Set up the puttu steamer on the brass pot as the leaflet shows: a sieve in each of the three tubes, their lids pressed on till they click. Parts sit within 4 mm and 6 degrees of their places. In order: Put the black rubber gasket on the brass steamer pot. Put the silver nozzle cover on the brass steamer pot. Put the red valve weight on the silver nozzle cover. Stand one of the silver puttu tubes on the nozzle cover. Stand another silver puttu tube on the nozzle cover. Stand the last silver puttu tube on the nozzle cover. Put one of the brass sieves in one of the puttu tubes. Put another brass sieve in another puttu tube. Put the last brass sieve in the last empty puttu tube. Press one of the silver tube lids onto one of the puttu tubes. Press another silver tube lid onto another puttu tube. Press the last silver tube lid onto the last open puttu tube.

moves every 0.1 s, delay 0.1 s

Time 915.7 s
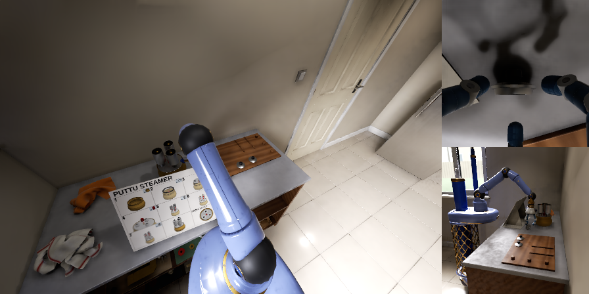C543 R477683390514599500552493585061t500462647i533519647m467519647e487569330

R500514500
R500508500
hold
hold
Rt500503500i497498500m503498500
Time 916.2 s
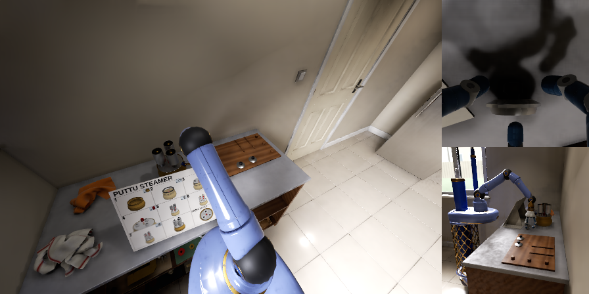C543 R477690390513599499552493585061t500462647i533519647m467519647e486572332

Rt500509500i492495500m507496500
Rt500504500i497498500m502499500
Rt500507498i491495497m508495497
Rt500503500i497498500m502499500
Rt500505500i496498500m504498500
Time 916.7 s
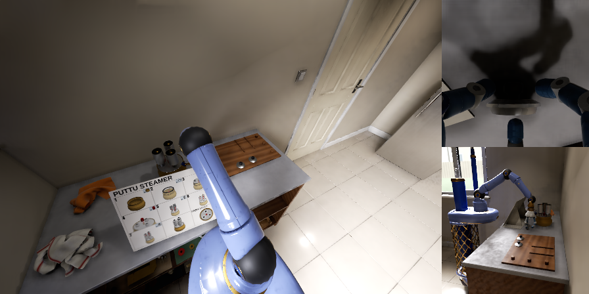C543 R477690390513599499552493585048t500468646i527516647m472516646e486572332

Ri498499501m502499501
Rt500503500m503498500
Rt500506498i491495497m508495497
Rt500501500i499499500m501499500
Rt500504499i495497498m504498499
